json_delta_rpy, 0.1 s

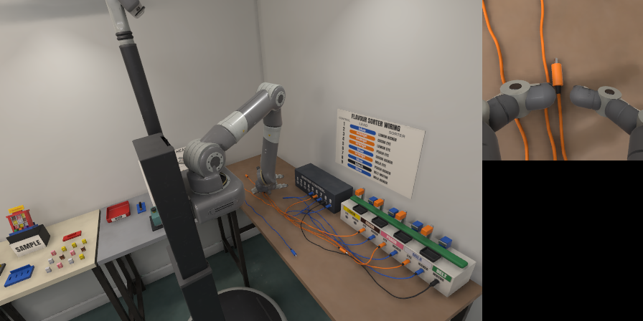R 459 316 38, 28 63 -73, 96 -25 15, 13, tips 0 -19 158, 30 125 157, 0 17 160, -30 124 157. Base. Camera -148 -779 882, 36 82 -45, 88 -46 -14

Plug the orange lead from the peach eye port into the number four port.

{"arm": {"position": {"x": 1.2, "y": 4.5, "z": -6.2}, "rotation": {"roll": -1.8, "pitch": 0.3, "yaw": 0.6}}}
